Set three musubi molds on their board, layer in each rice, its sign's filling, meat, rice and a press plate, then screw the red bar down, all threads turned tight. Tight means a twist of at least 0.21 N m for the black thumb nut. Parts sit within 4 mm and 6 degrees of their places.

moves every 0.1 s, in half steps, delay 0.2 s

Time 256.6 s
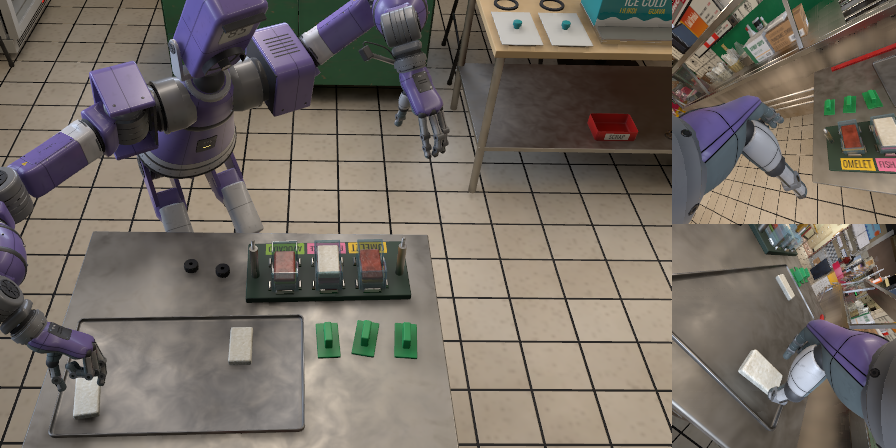C545 R391782433507593464598500519035t515512625i515581626m506544575r490541565e342739511 L548719542500600500450500587096t515512623i521394624m504394625r487393622e537689637

R502520501
R502532501
R500540500t500502500i500497500
R500536500t500505500i500495500
R500526500
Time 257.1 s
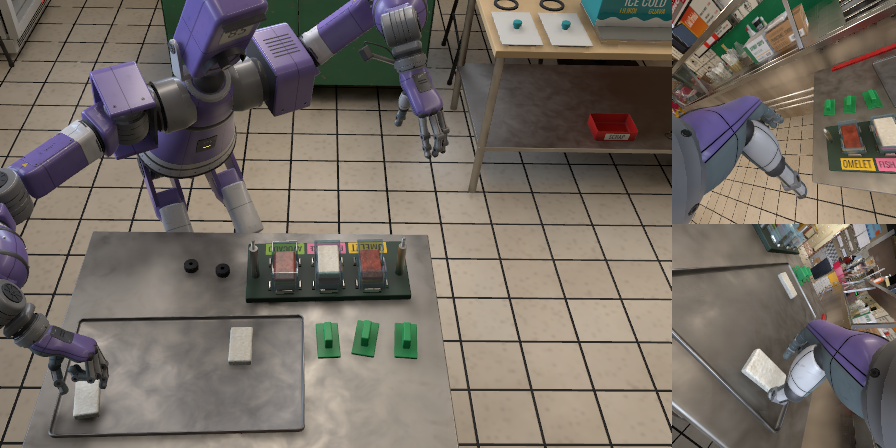C545 R392786433507593464598500519035t515512625i515581626m506544575r490541565e342740511 L548719542500600500450500587096t515512623i521394624m504394625r487393622e537689637

R500514500t500505500i500494500
Rt500504500i500494500
Rt500500499i500498500
Rt500504499i501495499m500500498
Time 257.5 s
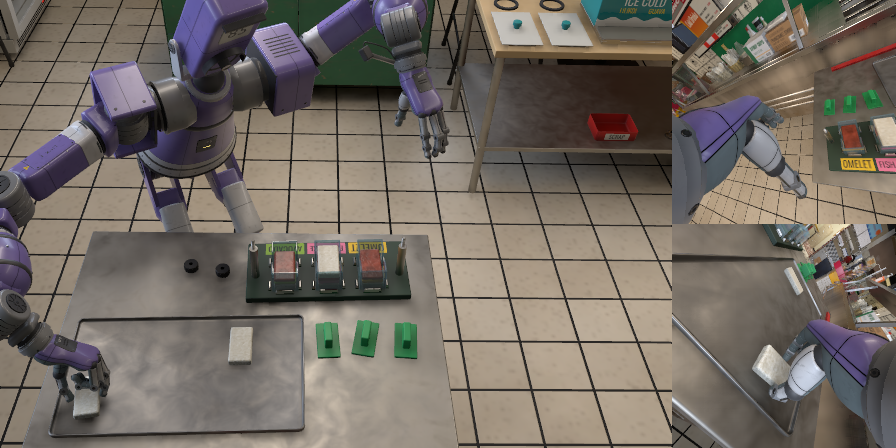C545 R392791433507593464598500519029t515516625i515577626m506544575r490541565e342741511 L548719542500600500450500587096t515512623i521394624m504394625r487393622e537689637

Rt500505499m500500497r500500497
Rt500507499i501494499m500500497
Rm500500497
Rm500500497r500500497
Rm500500497
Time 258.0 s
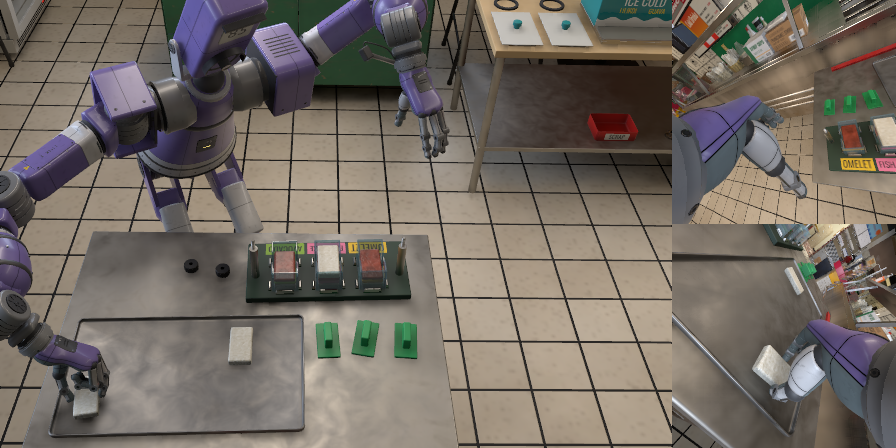C545 R392792433507593464598500519027t515517624i515574625m507544572r490541563e342741511 L548719542500600500450500587096t515512623i521394624m504394625r487393622e537689637

R500496500t500505500m500500497r500501498
R502494501
R502486501
R506478505
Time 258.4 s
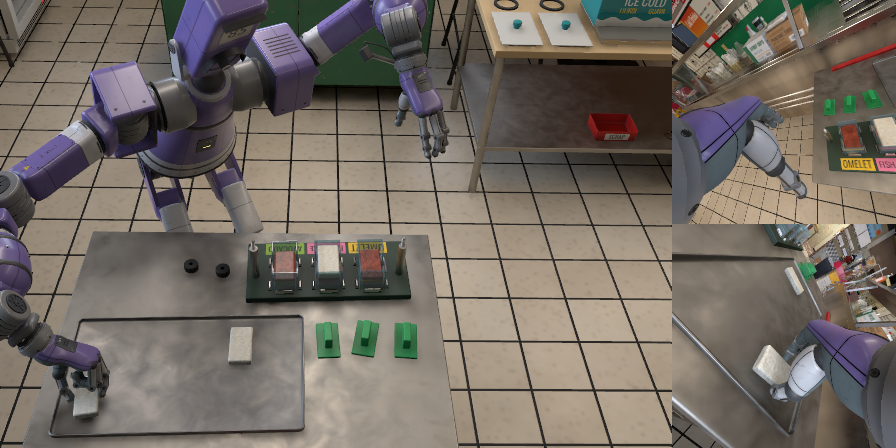C545 R392791433507593464598500519026t515518624i515574625m507544568r490541560e342741511 L548719542500600500450500587096t515512623i521394624m504394625r487393622e537689637

R525466521
R548460539500502500500
R566460557
R575466566500504500500
